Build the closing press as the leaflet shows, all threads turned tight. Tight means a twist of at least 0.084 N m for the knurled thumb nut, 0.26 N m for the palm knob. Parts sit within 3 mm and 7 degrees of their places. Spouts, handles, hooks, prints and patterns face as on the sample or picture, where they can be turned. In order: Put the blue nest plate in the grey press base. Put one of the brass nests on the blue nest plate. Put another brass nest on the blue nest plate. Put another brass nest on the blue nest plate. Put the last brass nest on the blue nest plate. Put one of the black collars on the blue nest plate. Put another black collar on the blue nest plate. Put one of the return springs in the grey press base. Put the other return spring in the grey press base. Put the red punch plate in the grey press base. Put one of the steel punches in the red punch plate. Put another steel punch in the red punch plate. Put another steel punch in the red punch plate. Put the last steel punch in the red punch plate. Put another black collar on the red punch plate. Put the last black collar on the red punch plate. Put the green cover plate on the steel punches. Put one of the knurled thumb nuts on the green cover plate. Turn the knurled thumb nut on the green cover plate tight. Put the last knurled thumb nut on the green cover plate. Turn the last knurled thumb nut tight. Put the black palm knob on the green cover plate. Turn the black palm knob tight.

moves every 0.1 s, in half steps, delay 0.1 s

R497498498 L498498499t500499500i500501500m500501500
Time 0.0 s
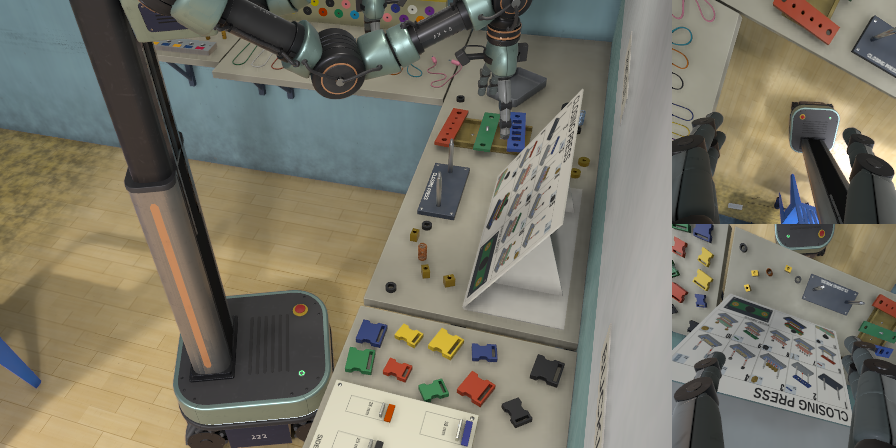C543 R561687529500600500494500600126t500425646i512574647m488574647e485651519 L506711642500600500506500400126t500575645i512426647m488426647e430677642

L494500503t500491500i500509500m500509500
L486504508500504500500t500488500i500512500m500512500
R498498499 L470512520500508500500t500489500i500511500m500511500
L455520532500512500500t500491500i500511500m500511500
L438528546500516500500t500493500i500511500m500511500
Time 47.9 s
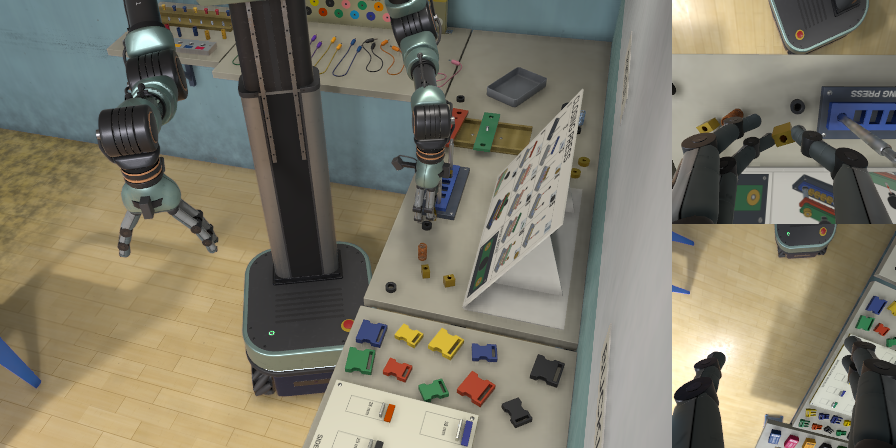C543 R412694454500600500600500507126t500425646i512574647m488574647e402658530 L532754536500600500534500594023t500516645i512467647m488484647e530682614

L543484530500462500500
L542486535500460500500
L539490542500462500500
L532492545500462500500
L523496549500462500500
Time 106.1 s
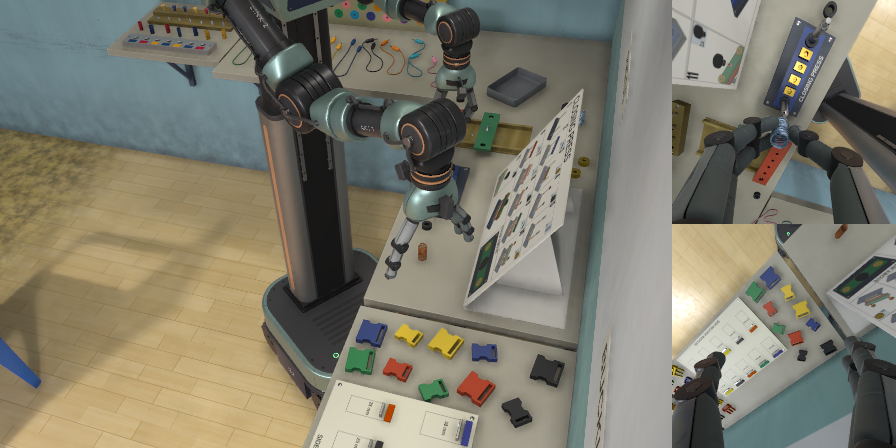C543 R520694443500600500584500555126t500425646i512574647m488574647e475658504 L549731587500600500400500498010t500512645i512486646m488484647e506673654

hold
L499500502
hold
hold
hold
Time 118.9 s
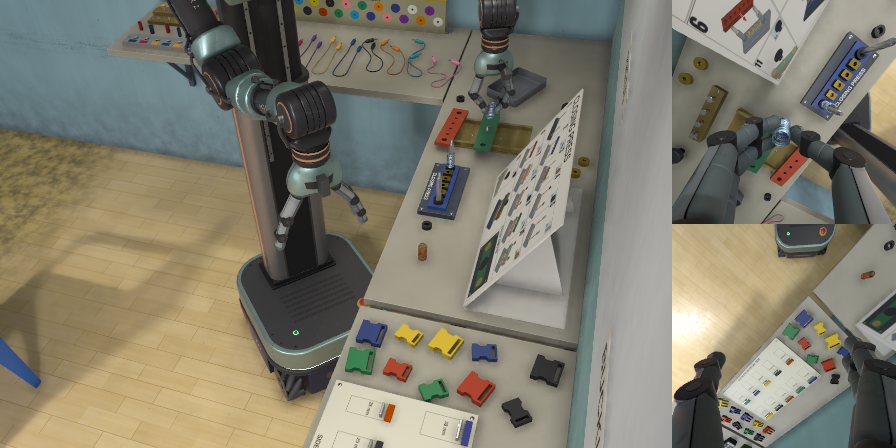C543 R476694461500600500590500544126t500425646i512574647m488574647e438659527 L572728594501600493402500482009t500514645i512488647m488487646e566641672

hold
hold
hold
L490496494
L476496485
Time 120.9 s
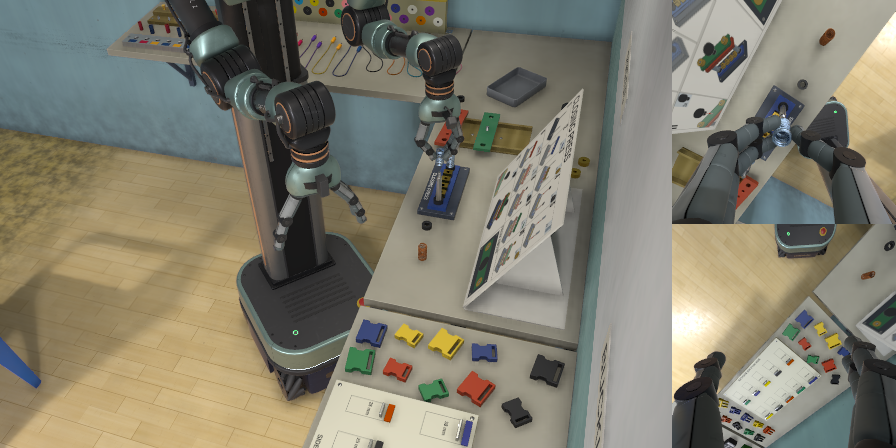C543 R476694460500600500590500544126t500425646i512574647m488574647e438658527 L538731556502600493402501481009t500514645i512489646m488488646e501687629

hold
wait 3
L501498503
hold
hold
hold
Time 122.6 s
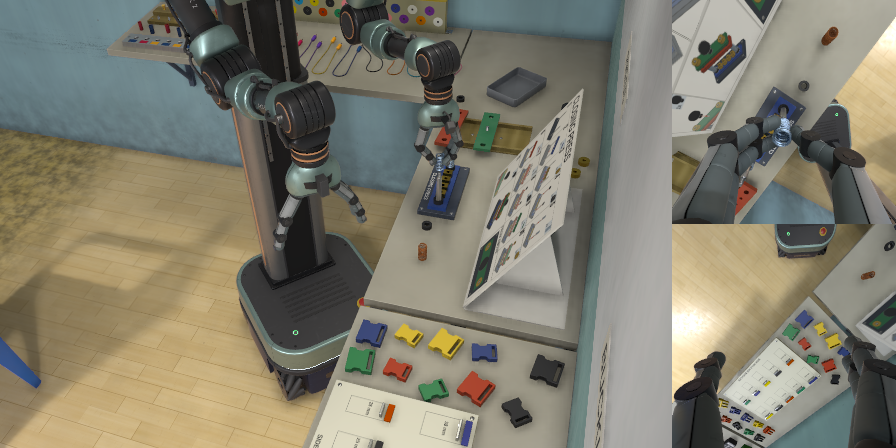C543 R476694460500600500590500544126t500425646i512574647m488574647e438658527 L538736556504600491402502481009t500514645i512489646m488488646e499687631

L499532502498500499500
L499542502
L499554502
L499564502
L497562501
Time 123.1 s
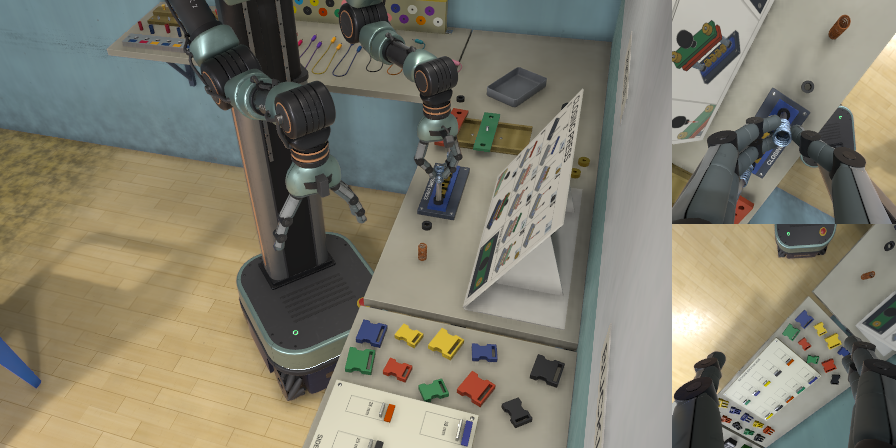C543 R476694460500600500590500544126t500425646i512574647m488574647e438658527 L538746556504599491402502481009t500514645i512489646m488488646e499687633

L497550501
L497534501m500505499
L499520502
Lm500506498
hold
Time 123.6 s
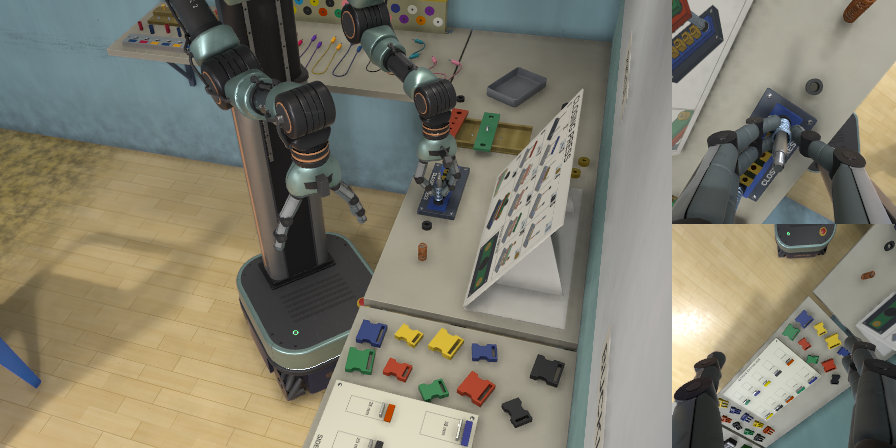C543 R476694460500600500590500544126t500425646i512574647m488574647e438658527 L538758556504599491402502481009t500514645i512489646m488488646e501687632

L497500501
hold
Lt500495498i500504498m500504498
L499498502t500498500i500501500m500501500
L499496502t500501500i500499500m500499500
Lt500502500i500498500m500498500
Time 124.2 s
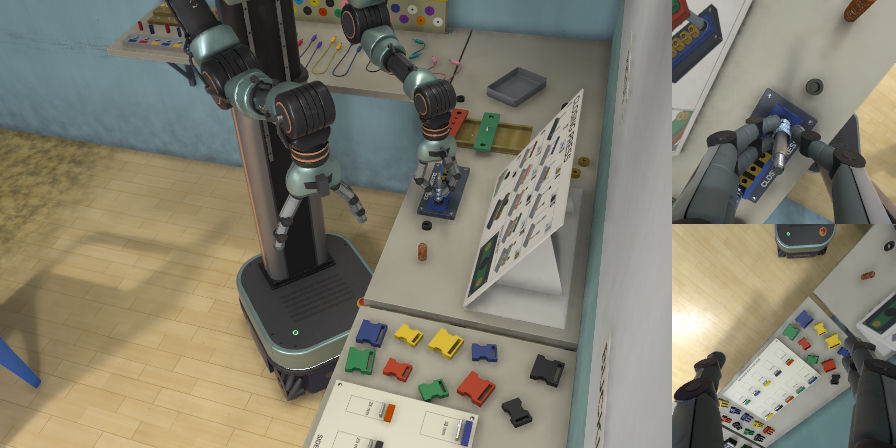C543 R476694460500600500590500544126t500425646i512574647m488574647e438658527 L538758556504599490402502481010t500515646i512488647m488487646e501687632

L499496502t500504500i500497500m500497500
L499486502t500504500i500496500m500496500
L499472502t500512500i500486500m500487500
L499446502t500518500i500480500m500480500
L503426506500502500500t500520500i500478500m500479500
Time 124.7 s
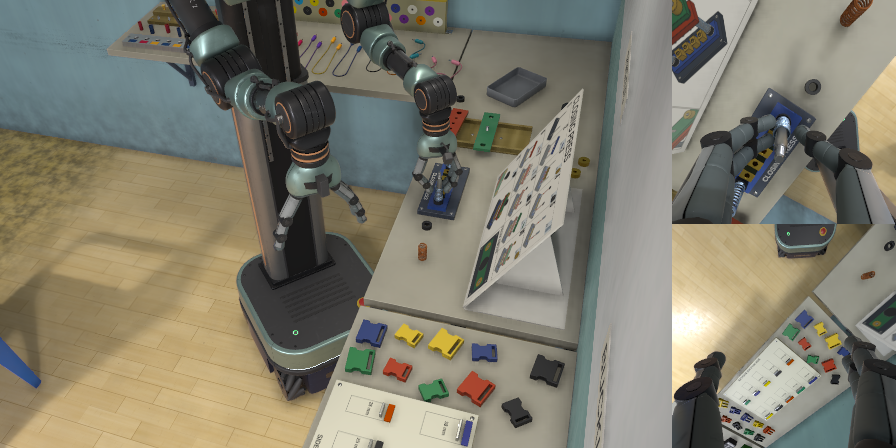C543 R476694460500600500590500544126t500425646i512574647m488574647e438658527 L538754556504599490402502481026t500523646i512480647m488479646e500687633

L520428534502510501500
L538444564503518502500
L550468587503522502500
L550486599503522502500
L545500605504522500500
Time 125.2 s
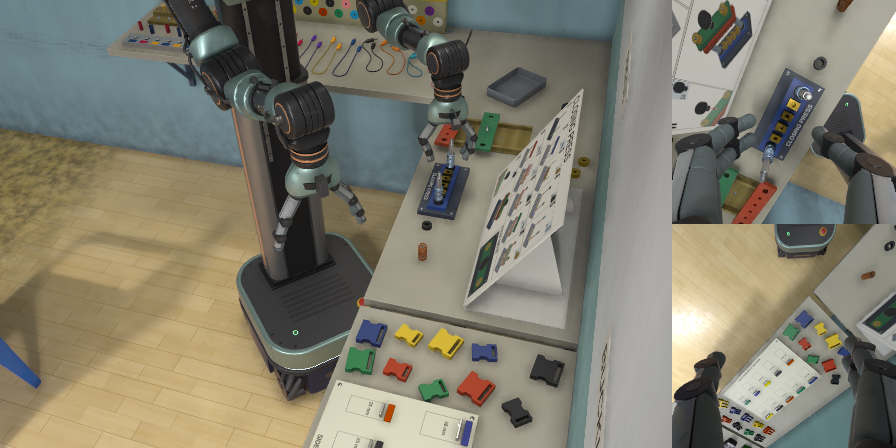C543 R476694460500600500590500544126t500425646i512574647m488574647e438658527 L546740569502600492400502494061t500540646i512462647m488462646e510686645

L537508603504522500500
L528514602503522502500
L522520604503522502500
L519524602504522500500
L516530603504522500500
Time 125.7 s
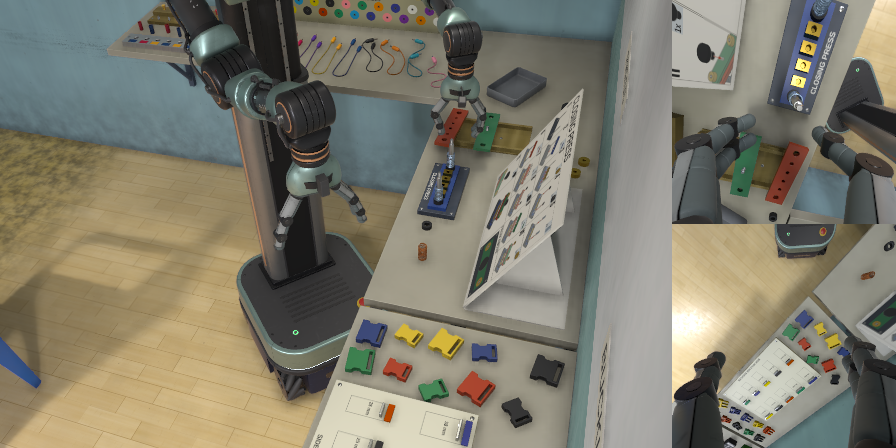C543 R476694460500600500590500544126t500425646i512574647m488574647e438658526 L554744596500600495401501514061t500540646i512461647m488461646e534669673

L509536603503522499500
L504538600503520499500
L498540595503520499500
L495540584503520499500
L490538568503516499500
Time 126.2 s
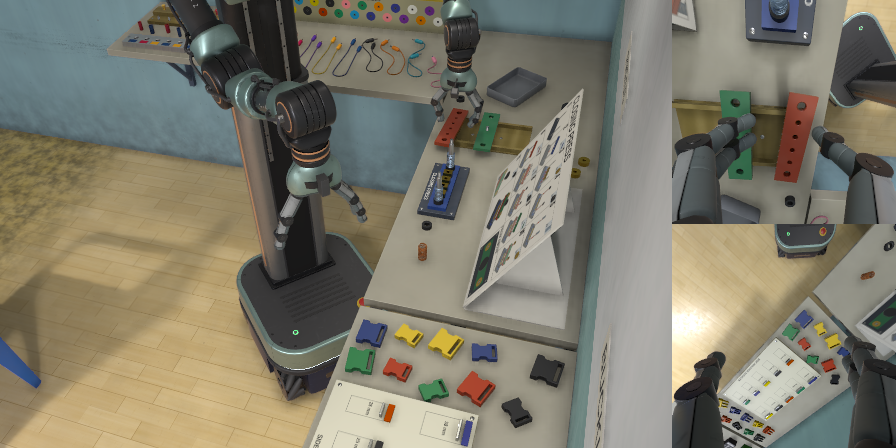C543 R476694460500600500590500544126t500425646i512574647m488574647e438658526 L556754622499600498405500532061t500540646i512461647m488461646e544650686

L491532554503512499500
L491524534503508499500
L495516518503506499500
L496508507
hold
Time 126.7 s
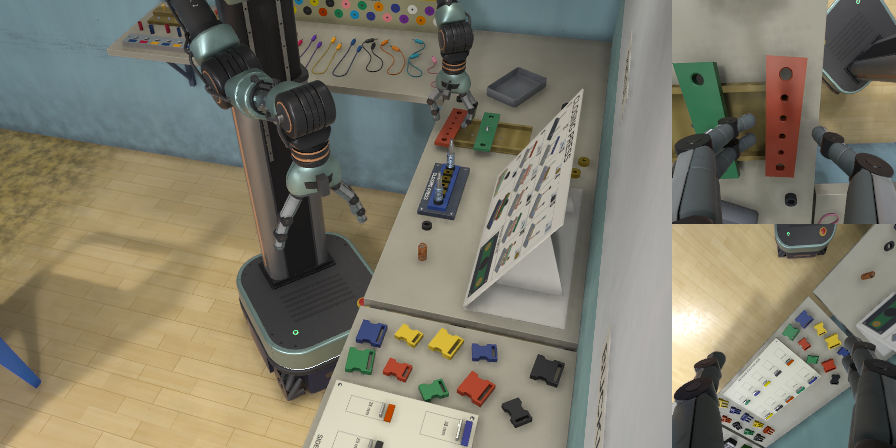C543 R476694460500600500590500544126t500425646i512574647m488574647e438658526 L555762632500600500409500541061t500540646i512461647m488461646e539650689

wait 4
L497496498
hold
L498498499
hold
hold
L500504504t500496500i500504500m500504501
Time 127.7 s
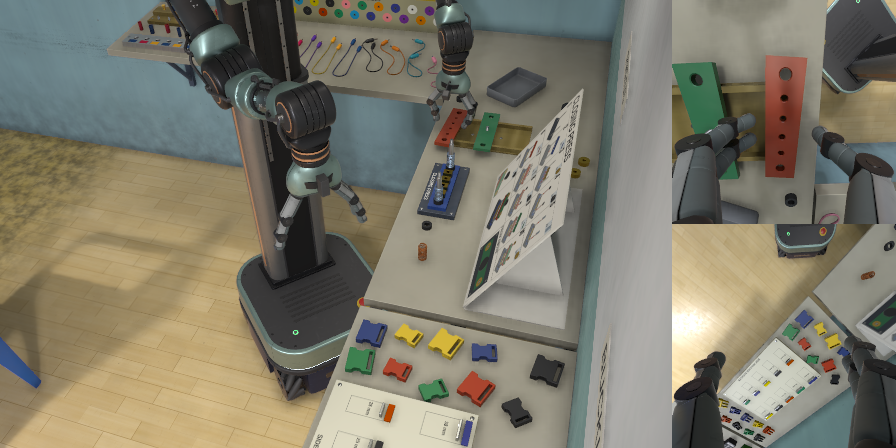C543 R476694460500600500590500544126t500425646i512574647m488574647e438658526 L555762632500600500409500541061t500540646i512461647m488461646e539650689

L502512505t500495500i500505500m500505501
L502522505i500505500m500505500
L500528504t500494500i500505500m500505500
L497522501t500495500i500505500m500506500
L497514501t500494500i500505500m500505500
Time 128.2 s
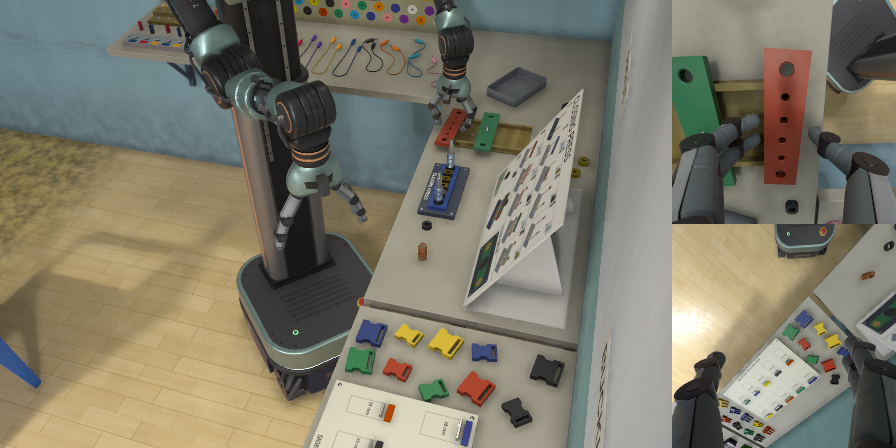C543 R476694460500600500590500544126t500425646i512574647m488574647e438658526 L556766633500600500409500541052t500535646i512466647m488466647e536654688

L497506501500502500500t500494500i500505500m500505500
Lt500494500i500505500m500502500
Lt500499500i500505500m500500499
Lt500494498i500504499m500504499
Lt500486495i500510497m500511497
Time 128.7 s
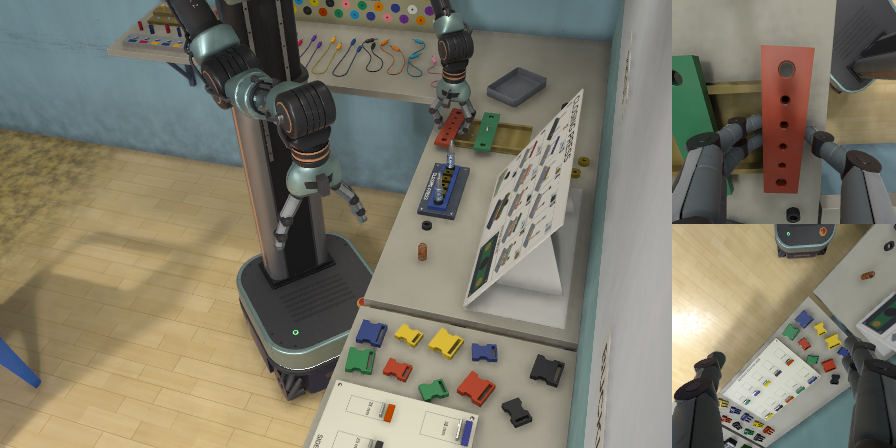C543 R476694460500600500590500544126t500425646i512574647m488574647e438658526 L555768633500600500409500542041t500529646i512471647m488470647e534656687

L499496502t500478492i500516495m500517496
L499486502t500477492i500517495m500518495
L497470498i500517495
L493448484500498500500
L486430467500496500500
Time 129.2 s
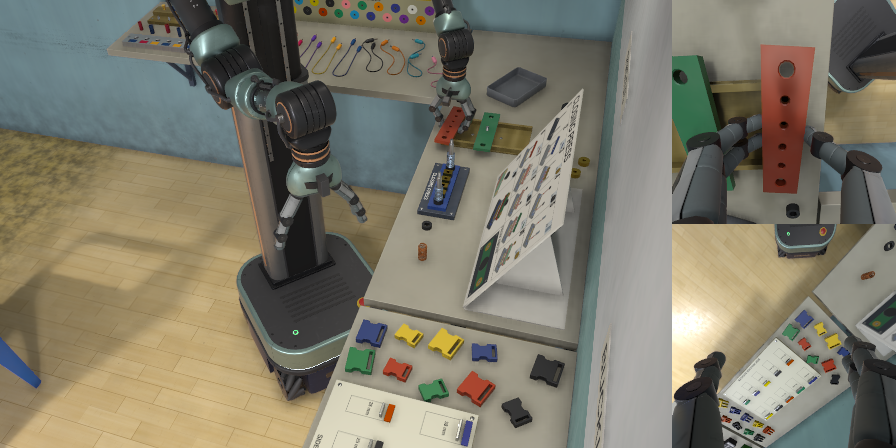C543 R476694460500600500590500544126t500425646i512574647m488574647e438658526 L556766632500600500409500541038t500527645i512472646m488472646e536654688

L478422444
L471426429500496500500
L466432413
L464440412500496500500
L463446406500496500500
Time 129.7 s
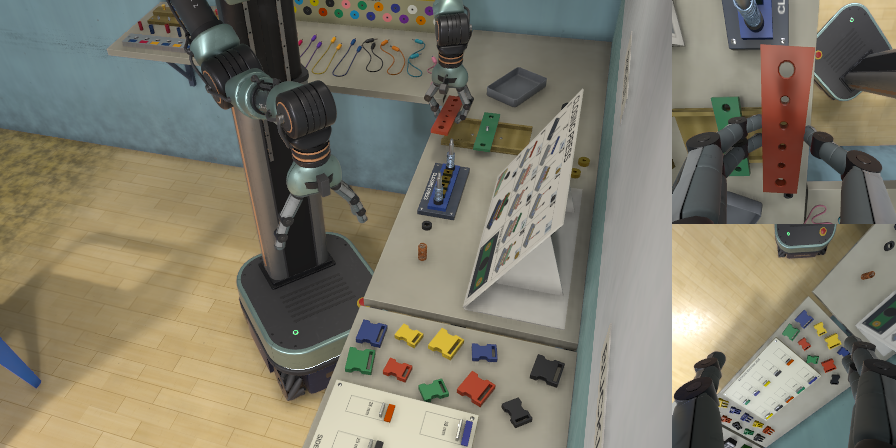C543 R476694460500600500590500544126t500425646i512574647m488574647e438658526 L550748618500600500408500539038t500527645i512472646m488472646e541651687

L463454406500496500500
L461462401500496500500
L461470401500496500500
L460478403500496500500
L463488411500496500500
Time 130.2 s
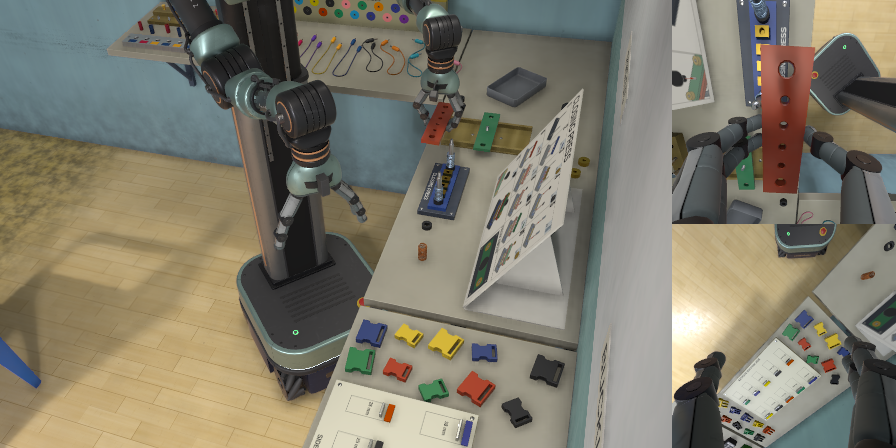C543 R476694461500600500590500544126t500425646i512574647m488574647e438658526 L541737592500600500406500535038t500527645i512472646m488472646e519676669

L470496426
L476504444498498499500
L484508464
L492508482
L496504495
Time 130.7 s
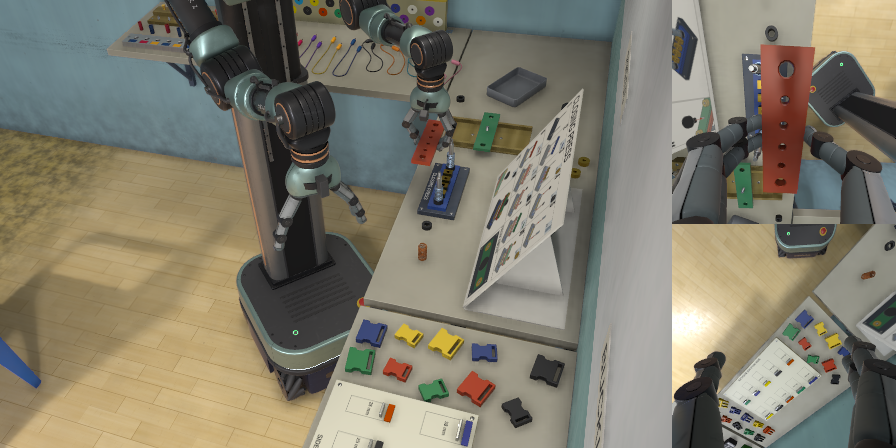C543 R476694460500600500590500544126t500425646i512574647m488574647e438658527 L534737574500600500406500533038t500527645i512472646m488472646e499685646

hold
hold
L499498502
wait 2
L501498503
hold
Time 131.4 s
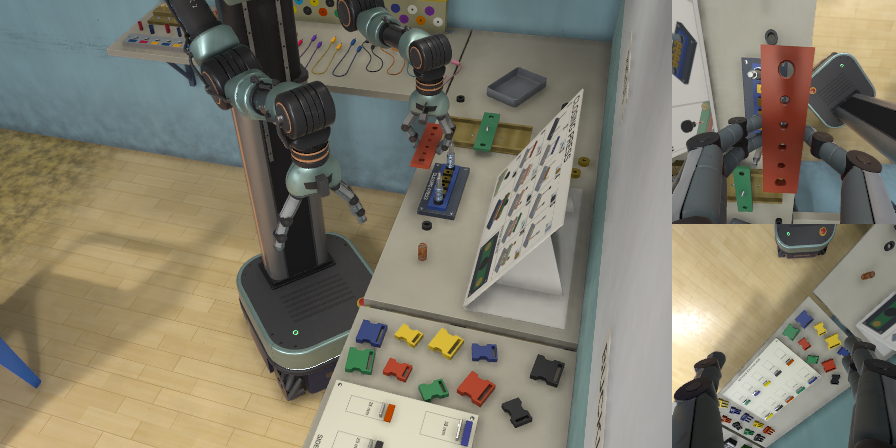C543 R476694460500600500590500544126t500425646i512574647m488574647e438658527 L534738573500600499406500533038t500527645i512472646m488472646e498685645

hold
hold
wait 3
L514500499
L530504496502500501500
L541508493
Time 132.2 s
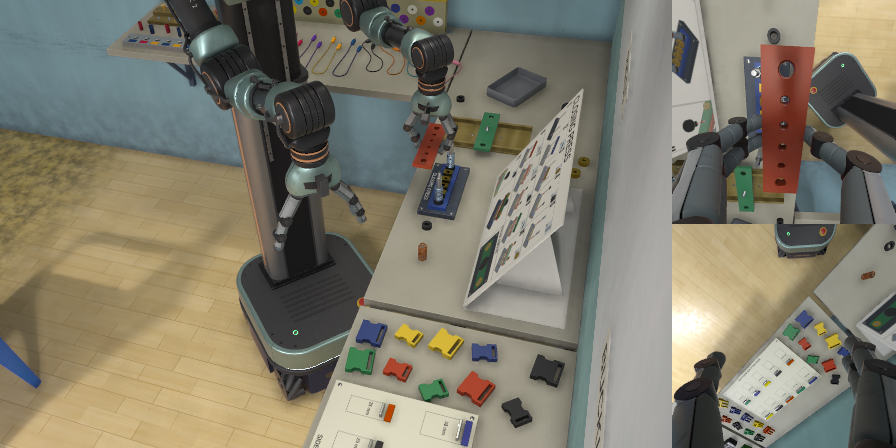C543 R476694460500600500590500544126t500425646i512574647m488574647e438658527 L536738573500600499406500533038t500527645i512472646m488472646e500686645

L541510493503500499500
L529510493
L514512496
L503514499500500500500
L499518502
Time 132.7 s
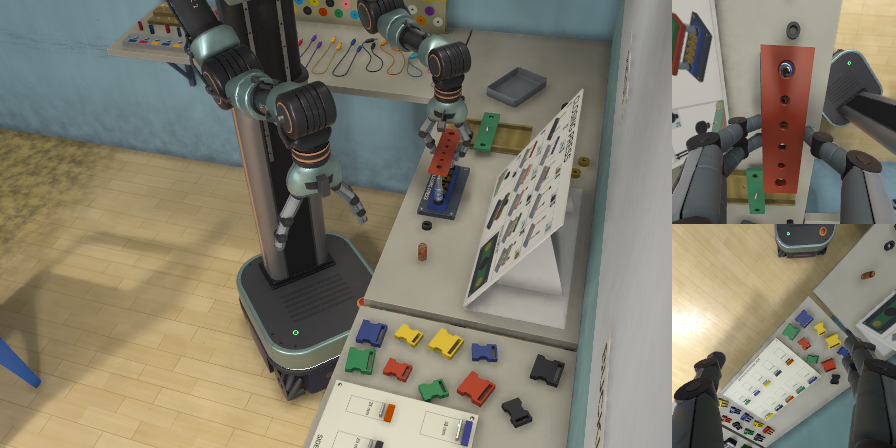C543 R476694460500600500590500544126t500425646i512574647m488574647e438658527 L543742571500600501406499533038t500527645i512472646m488472646e510686643

L498526503
L499532502
L498538503
L499536502
L497528501
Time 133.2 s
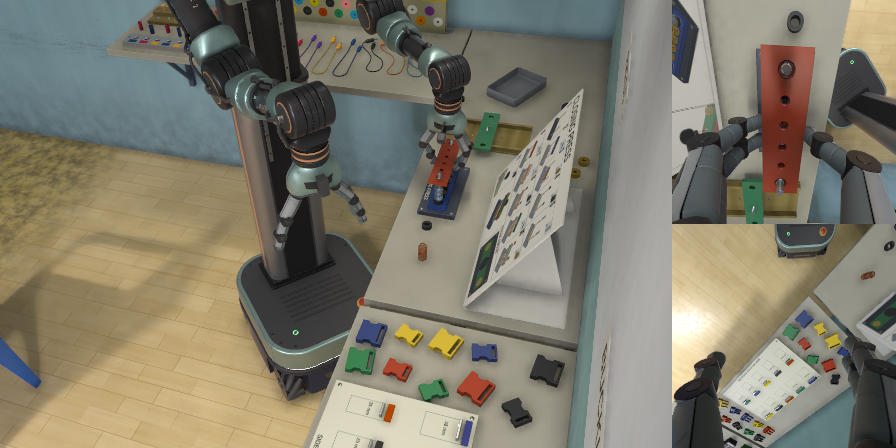C543 R476694460500600500590500544126t500425646i512574647m488574647e438658527 L544751572500600501406499533038t500527645i512472646m488472646e510686643

L497514501
L497504501
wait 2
Lt500484495i500514496m500513497
Lt500495499i500505499m500505499
Lt500501500i500499500m500499500
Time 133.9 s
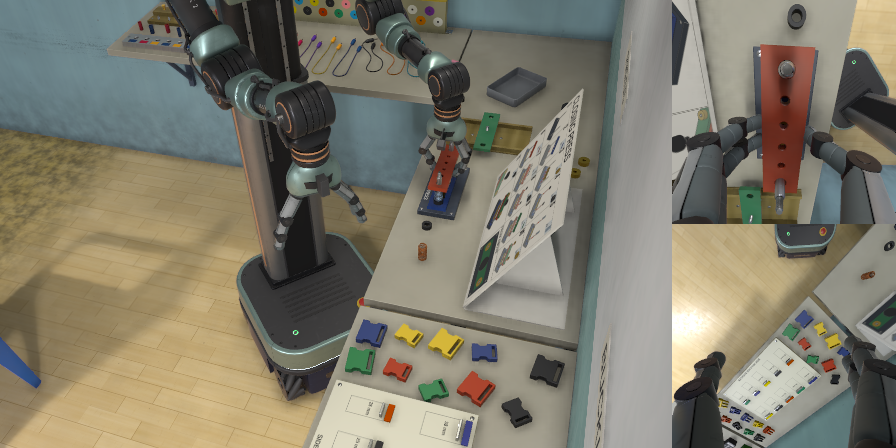C543 R476694460500600500590500544126t500425646i512574647m488574647e438658527 L544754571500600501406499533038t500527645i512472646m488472646e509687642

L498494503t500502500i500498500m500498500
L498484503t500503500i500497500m500497500
L501470503t500504500i500496500m500496500
L514450512t500507500i500494500m500494500
L533436527i500496500m500496500
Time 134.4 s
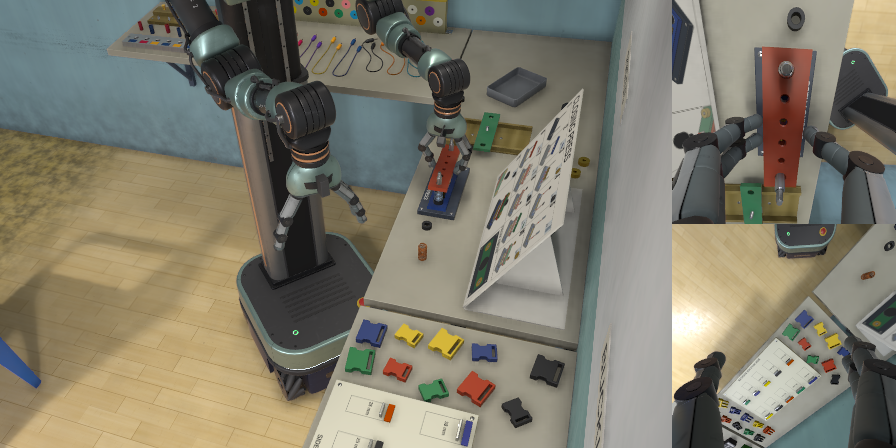C543 R476694460500600500590500544126t500425646i512574647m488574647e438658527 L544751572500600501406499533045t500531645i512468647m488468647e510686643

L560442545
L581456556
L594472561t500501500
L597484560
L597494556
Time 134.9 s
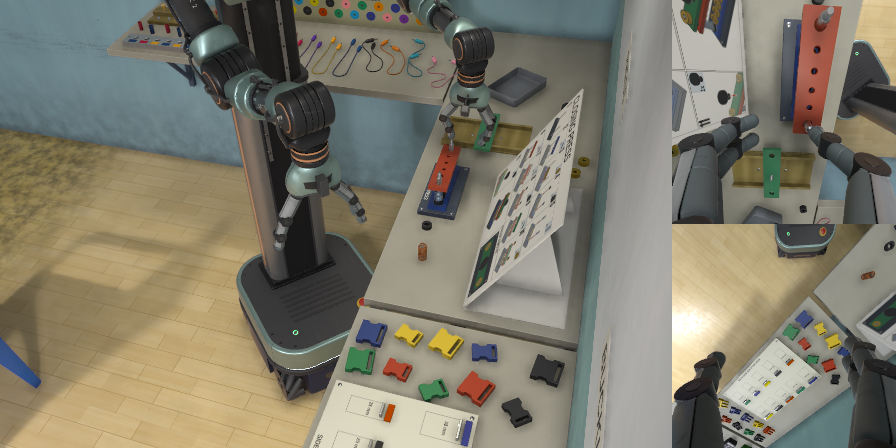C543 R476694460500600500590500544126t500425646i512574647m488574647e438658527 L560739583500600501406499533054t500536645i512465647m488465647e535677658

L601500553
L599508548
L601516545498500499500
L601526536
L601534528
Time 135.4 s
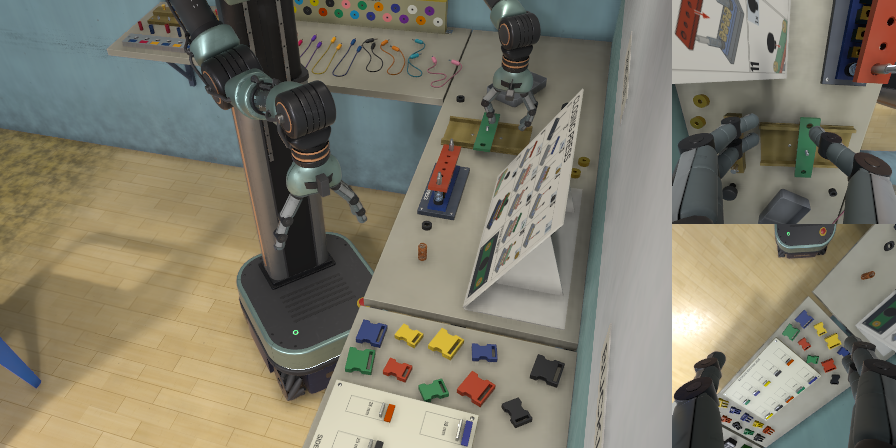C543 R476694460500600500590500544126t500425646i512574647m488574647e438658527 L586740596499600501406499533055t500537645i512465647m488465647e558658666

L595544518
L582548509
L563548498499500497500
L542544491
L523534492
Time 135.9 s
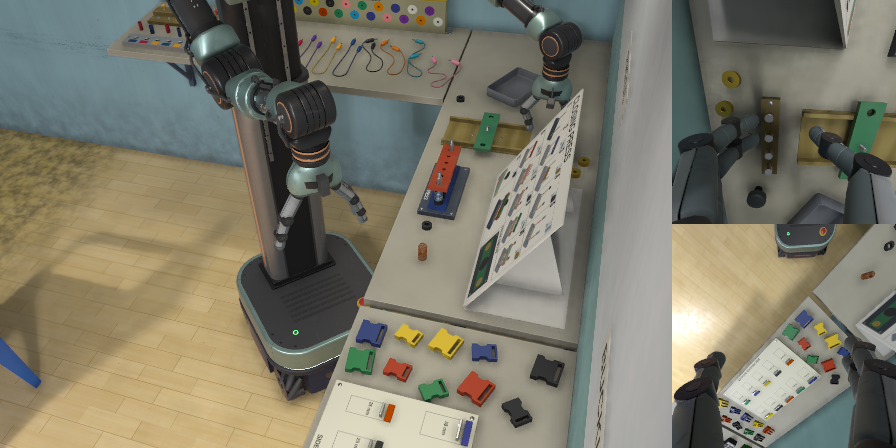C543 R476694460500600500590500544126t500425646i512574647m488574647e438658527 L610752600499600500405499532055t500537645i512465647m488465646e560663654

L509520496
L501508498
hold
hold
hold
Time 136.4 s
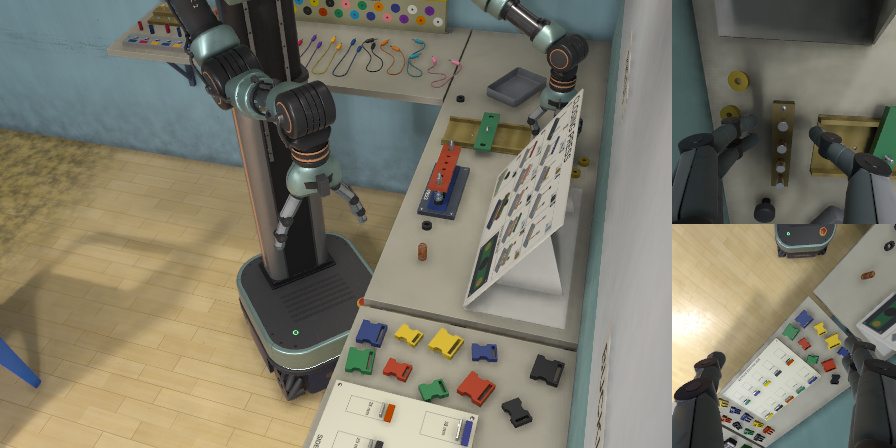C543 R476694460500600500590500544126t500425646i512574647m488574647e438658527 L614757598500600500405500533055t500537645i512465647m488465646e559667647

hold
hold
L496496500
hold
L496496500
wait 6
L497504501t500492500i500508500m500508500
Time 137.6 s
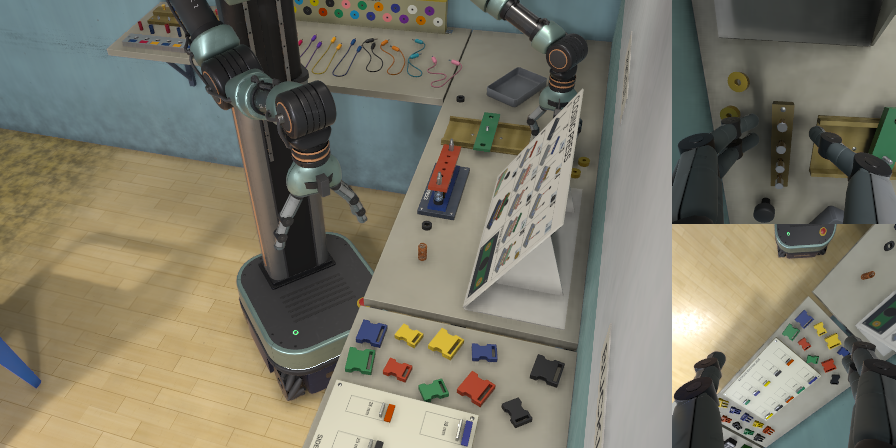C543 R476694460500600500590500544126t500425646i512574647m488574647e438658527 L613757598500600500405500533055t500537645i512465647m488465646e559667647

L497512501t500488500i500512500m500512500
L498520499i500512500m500512500
L498526499t500492498i500507499m500507499
L499520502500500500500t500498500i500503500m500502500
L499512502t500491497i500507498m500507498
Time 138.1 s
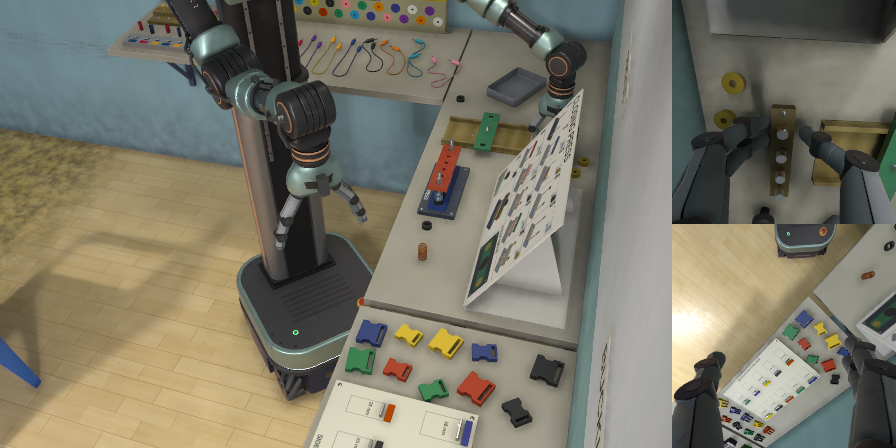C543 R476694460500600500590500544126t500425646i512574647m488574647e438658527 L613762598500600500405500532031t500524645i512476646m488476646e558668643

L497504501t500482494i500514496m500514496
Lt500498500i500503500m500502500
Lt500506503i500496502m500496502
hold
Lt500495502i500491501m500507501
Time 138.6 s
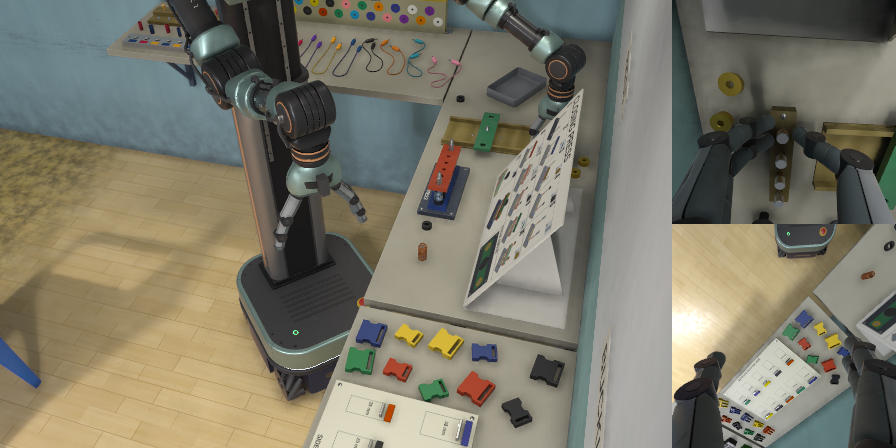C543 R476694460500600500590500544126t500425646i512574647m488574647e438658527 L613763598500600500405500532022t500520644i512481646m488480646e557669642

Li500488500
hold
hold
Lt500498500
Lt500497500m500504500
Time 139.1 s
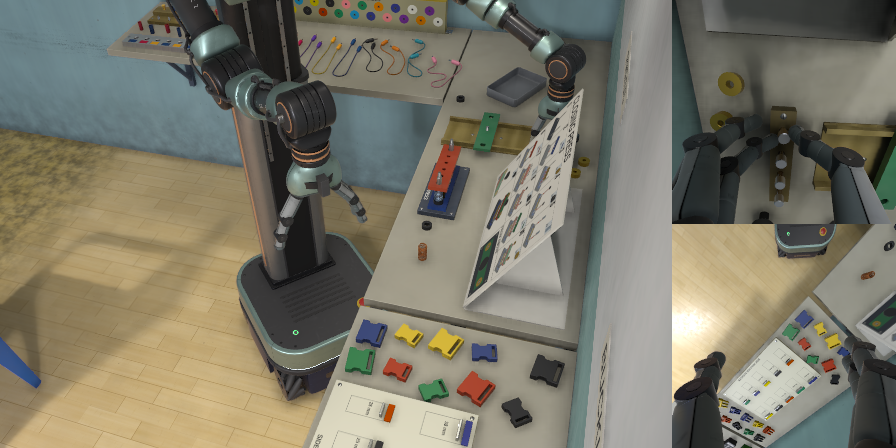C543 R476694460500600500590500544126t500425646i512574647m488574647e438658527 L614763598500600500405500532019t500514646i512468647m488487647e557669642

Lt500496499m500505499
Lt500496499m500507499
Lt500496498m500508498
Lm500508497
Lt500496497m500509496
